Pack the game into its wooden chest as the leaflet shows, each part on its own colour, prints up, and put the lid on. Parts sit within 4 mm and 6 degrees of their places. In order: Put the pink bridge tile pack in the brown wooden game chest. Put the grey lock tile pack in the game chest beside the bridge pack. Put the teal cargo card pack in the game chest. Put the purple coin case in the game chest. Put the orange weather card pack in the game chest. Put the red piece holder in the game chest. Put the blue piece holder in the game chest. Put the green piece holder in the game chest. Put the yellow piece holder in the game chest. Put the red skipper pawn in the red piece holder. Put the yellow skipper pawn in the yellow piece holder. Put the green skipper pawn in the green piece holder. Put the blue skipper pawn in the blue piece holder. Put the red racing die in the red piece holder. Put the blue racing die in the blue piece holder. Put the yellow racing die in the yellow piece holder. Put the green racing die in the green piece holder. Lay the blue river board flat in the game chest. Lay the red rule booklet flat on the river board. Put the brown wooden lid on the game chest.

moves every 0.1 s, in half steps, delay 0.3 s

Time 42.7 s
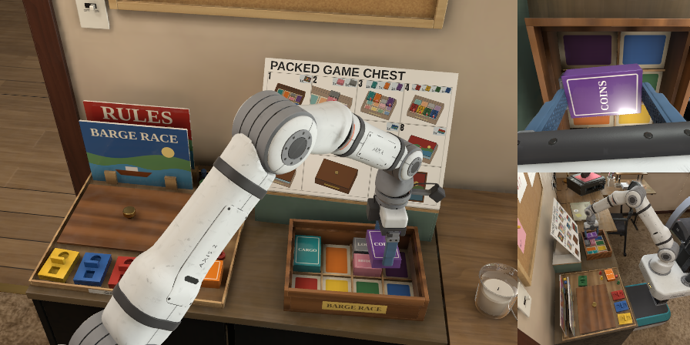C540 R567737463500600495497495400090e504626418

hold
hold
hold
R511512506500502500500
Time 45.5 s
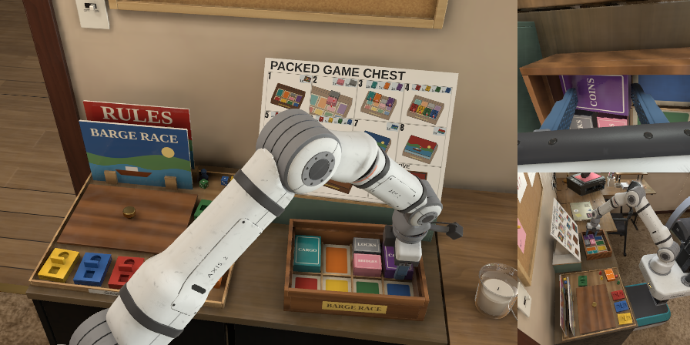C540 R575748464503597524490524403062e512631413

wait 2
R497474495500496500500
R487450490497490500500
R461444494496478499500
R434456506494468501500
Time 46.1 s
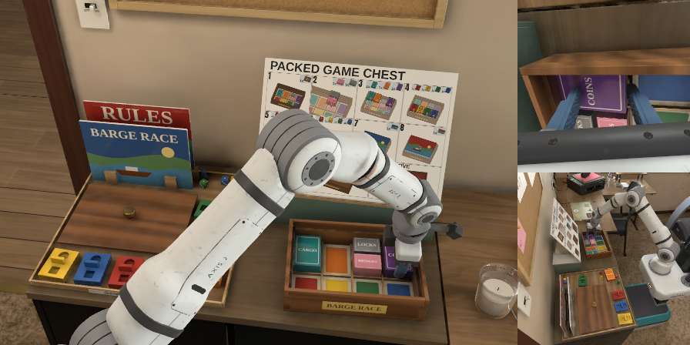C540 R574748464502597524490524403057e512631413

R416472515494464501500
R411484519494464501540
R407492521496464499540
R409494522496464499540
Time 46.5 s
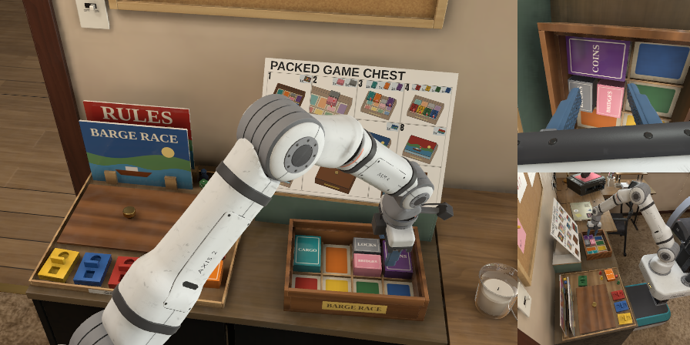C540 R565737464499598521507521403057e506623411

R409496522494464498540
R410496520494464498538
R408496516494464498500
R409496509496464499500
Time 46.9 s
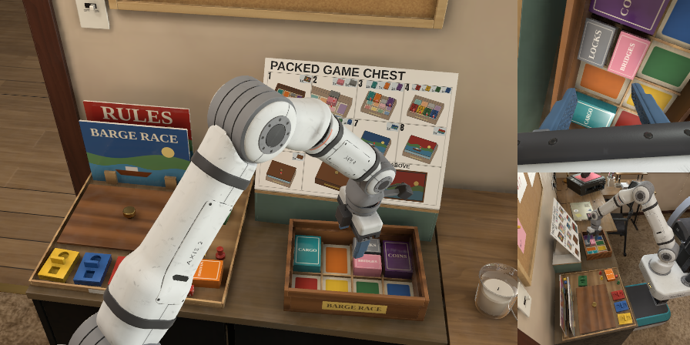C540 R546736469495598517533517407072e496617413

R408496503496464499500
R409498499494464498500
R408498493495464496500
R409500489497464498500
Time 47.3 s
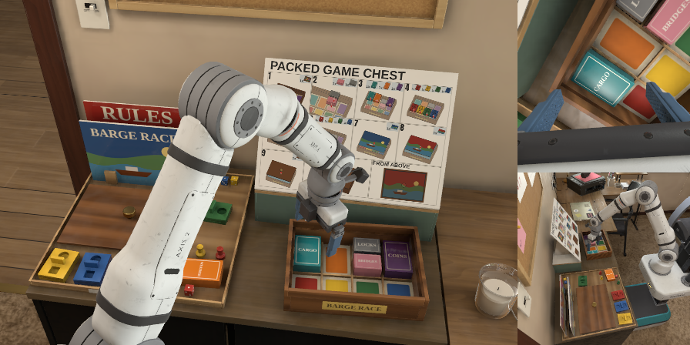C540 R526735472493599511556513418106e486613416

R408500483497464498500
R409500479495464496500
R410500475495464496500
R412500473498464496500
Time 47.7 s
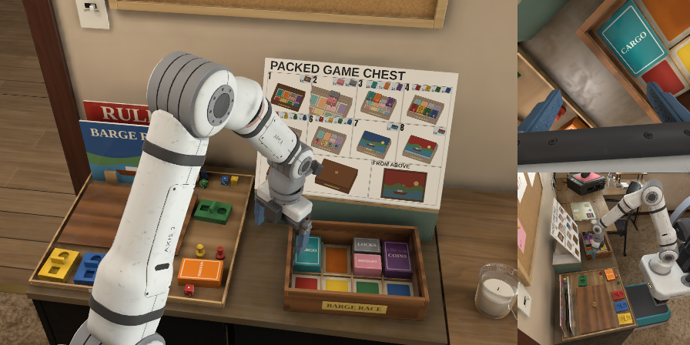C540 R507735471493600506576509436106e476608415

R414500473498464496500
R413500471498464496500
R413504474498464496500
R417508475498466496500
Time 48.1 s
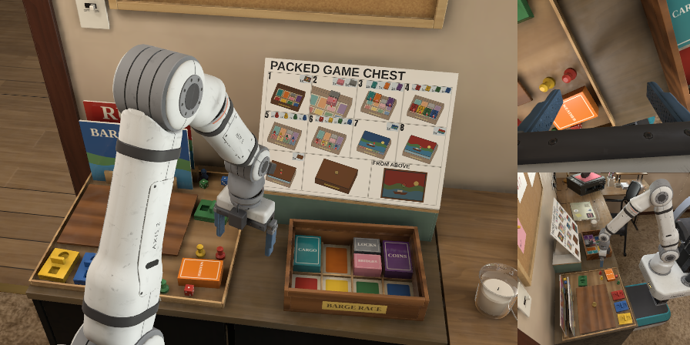C540 R488735466496600502591505458106e466604413

R437516480498470496500
R456522485498478499500
R478516493500488500500
hold
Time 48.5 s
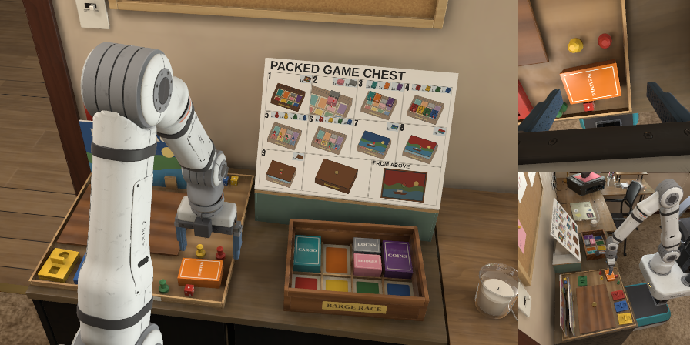C540 R470736461499600500598501482106e457601410

hold
R500500500
R500502500
R500516500
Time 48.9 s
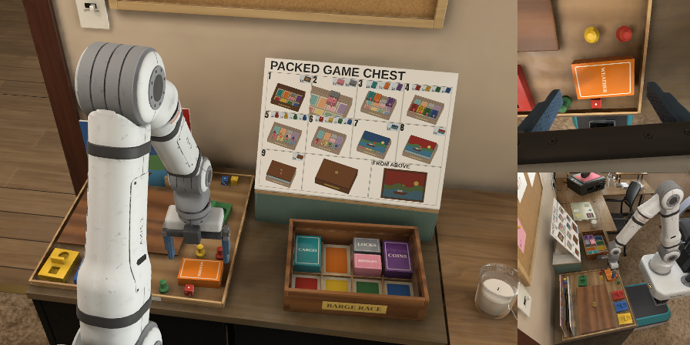C540 R466739460500600500599500490106e455601411

R500532500
R499542502
R500542500
R501536498
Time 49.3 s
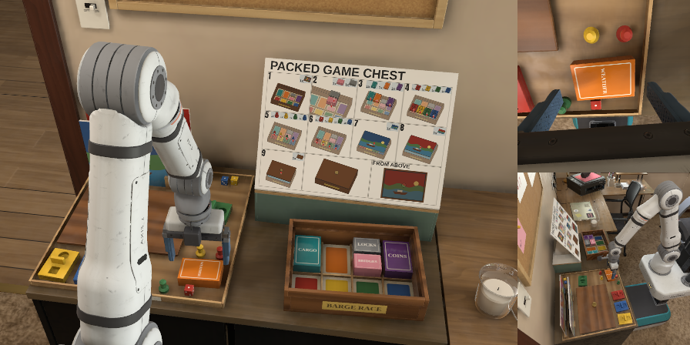C540 R466741460500600500599500490106e455602412

R500526500
R500514500
hold
hold
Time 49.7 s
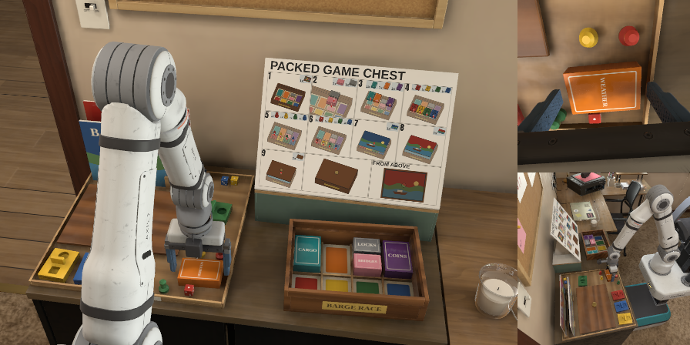C540 R466749460500600500599500490106e457606420

R500498500500500500460
R500500500498500499460
R500500500500500500460
R500500500500500500460
R500498500500500500460
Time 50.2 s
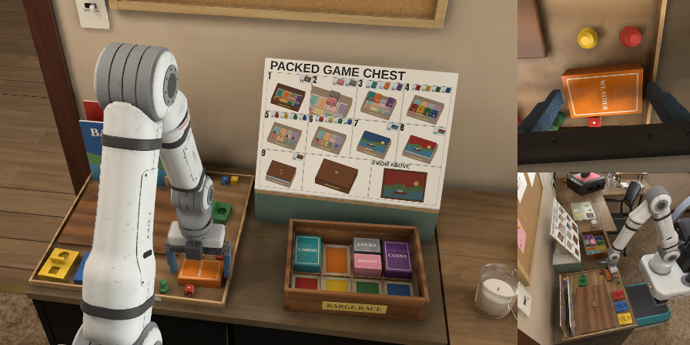C540 R466750460500600500599500490106e457607422

R500498500500500500490
R500494500500500500490
R500474500500500500490
R500448500500498500500
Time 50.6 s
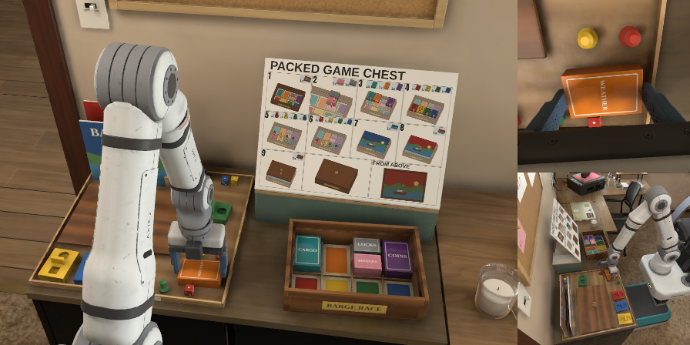C540 R466750460500600500599500490091e457607422

R503428500500488500500
R510422500500478500500
R529430502499470502500
R549446506499464502500
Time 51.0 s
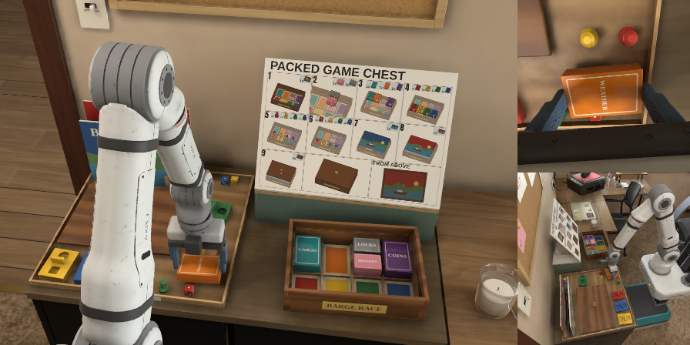C540 R466745460500600500600500490090e456604417

R563466507499462502500
R571480508500462500500
R573492507500462500500
R576498507500460500500
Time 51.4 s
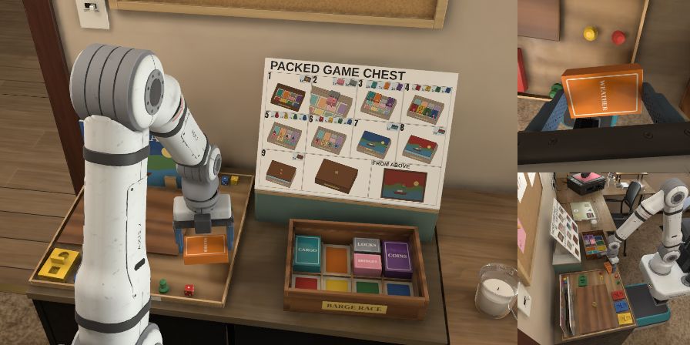C540 R472731460499600499599501511090e455599405

R576502507500460500500
R576500507500462500500
R575502506499462502500
R575502509499462502500
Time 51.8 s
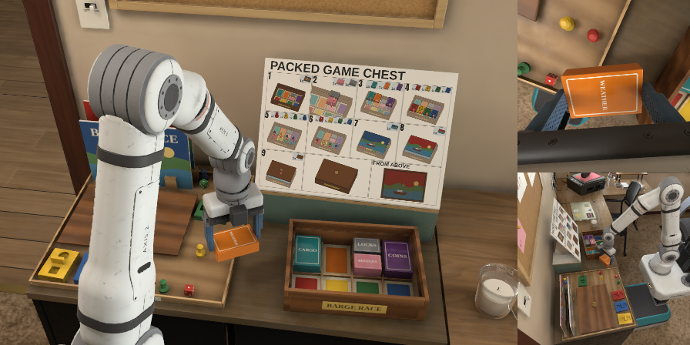C540 R487728462498600499592502538090e461600406

R575502509498462499500
R576500507498460499500
R575500506500460500500
R575502506500462500500
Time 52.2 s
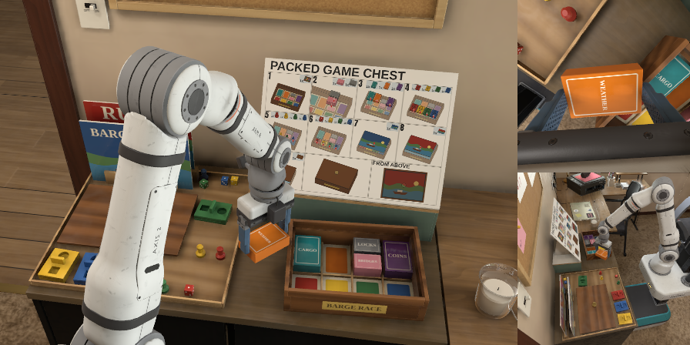C540 R503729463497600498578504562090e469603409

R575502506500462500500
R576502507498462499500
R573510507497462500500
R571518508498462499500
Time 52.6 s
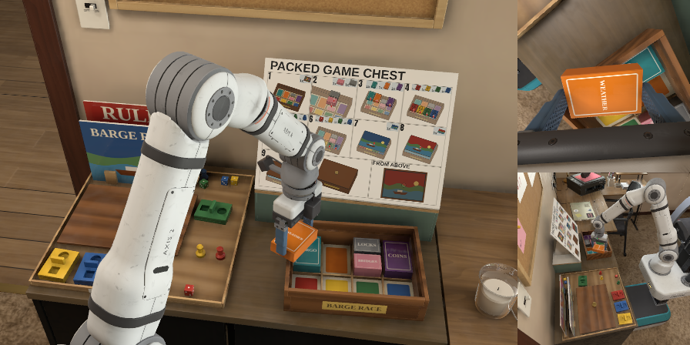C540 R519729464498600497557504582090e478607412

R559534506500462500500
R546544503500466500500
R526544503500472500500
R512534502500480500500
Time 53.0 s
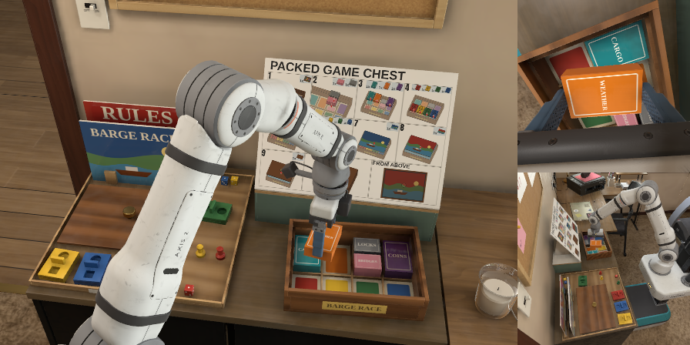C540 R535731465498600495532505595090e486613416

R503518500
hold
hold
hold
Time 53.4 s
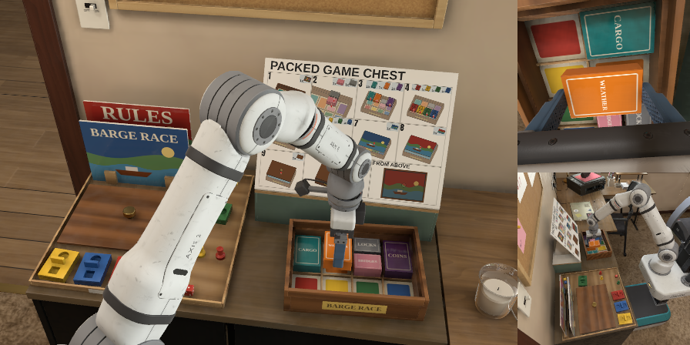C540 R541740466499600494511506599090e493619420

hold
R502514507
R503528512500498500500
R503532512
R501526506
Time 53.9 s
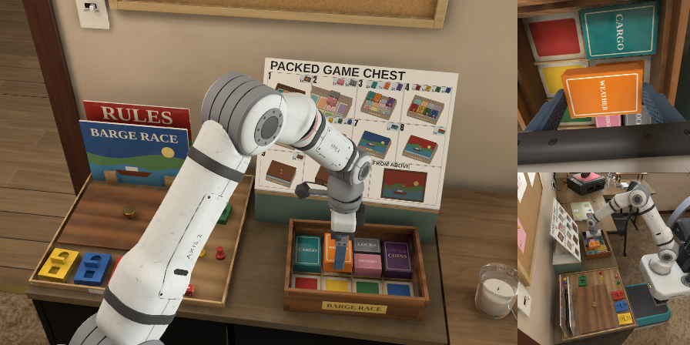C540 R541741466499600495511506599090e493619420

R500520500
R501518498500500500510
R501512498500500500506
hold
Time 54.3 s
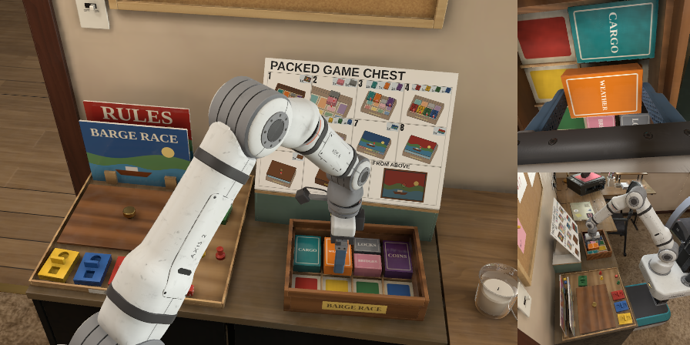C540 R542747468499600494510506599090e495623423

hold
R500498500501500498500
R500496500511500499500
R499496502521500499500
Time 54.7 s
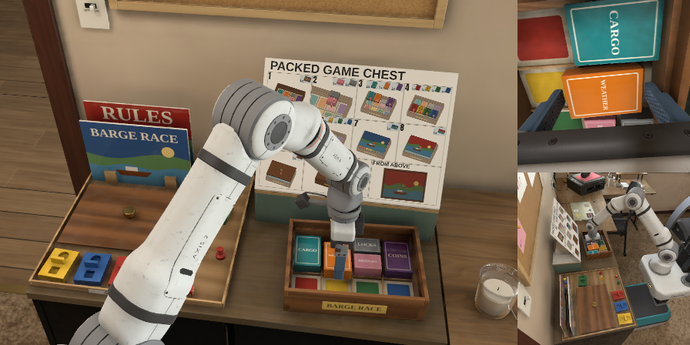C540 R542749467499600494510506599098e496624424

R498494499527500498500
R498494499528500497500
R500494497528500497500
R501496498525500497500
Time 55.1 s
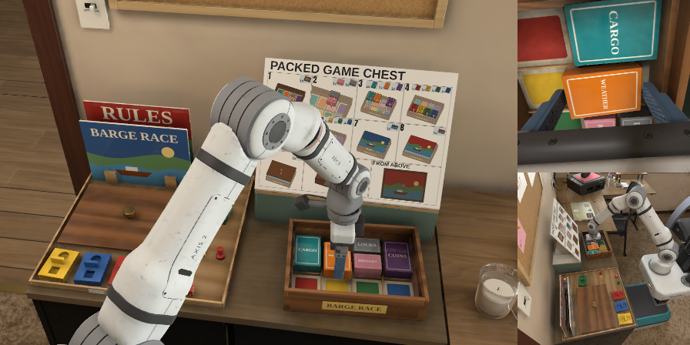C540 R542749468500600502510498600096e496622422

R501498498516500500500
R500498500
hold
R500498500500500500461
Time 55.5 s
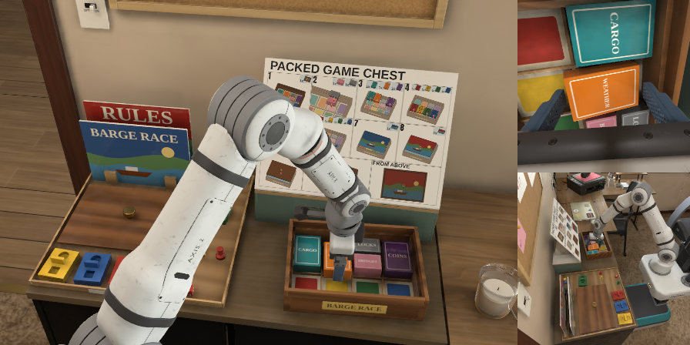C540 R542748467502598521510478597096e496618416

R500500500
hold
hold
hold
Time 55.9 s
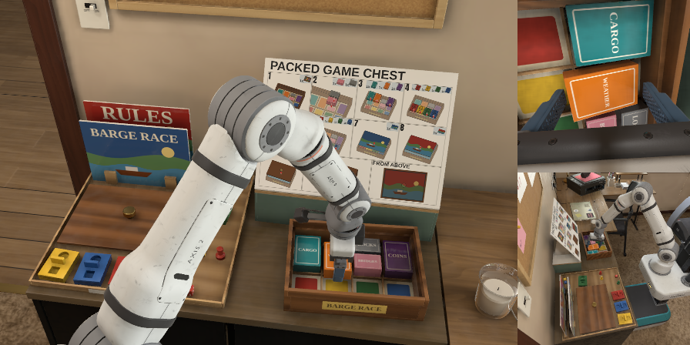C540 R542748467502597524509476597096e496618415

hold
hold
hold
hold
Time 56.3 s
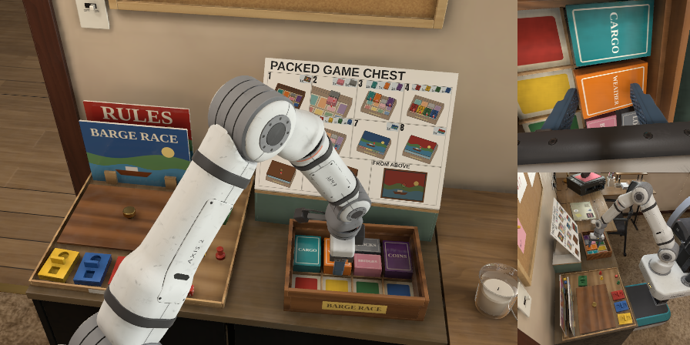C540 R542748467502597524509476597061e496618415

hold
R498472493
R491444485498500499500
R466428478497500500500
R438436479494500501466
R413456487493500499500
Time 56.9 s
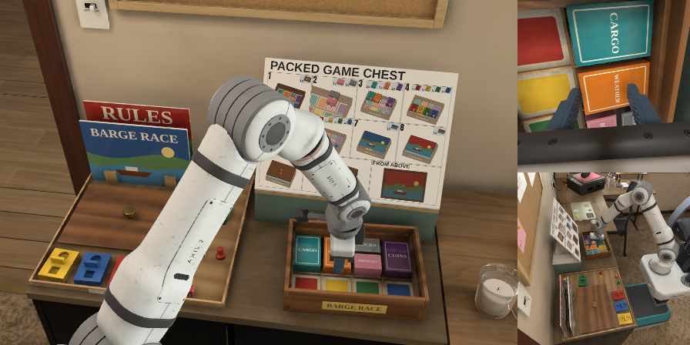C540 R542746467502597524509476597057e495617414

R398478493493500499500
R391494495493500502500
R391500495493500502500
R391502495493500502500
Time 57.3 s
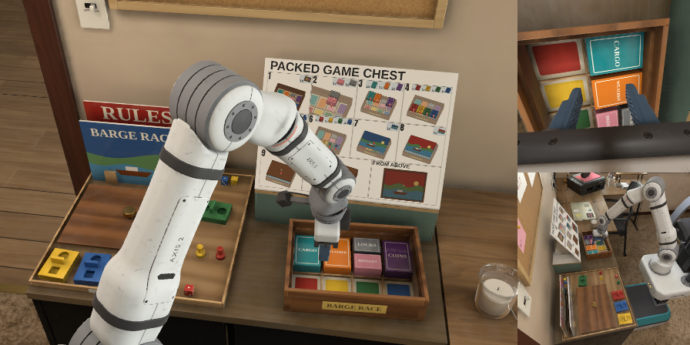C540 R530733463503598521509479597049e483607408

R393502497494500501500
R393502497494500501500
R391502495493500502500
R390502497493500502500
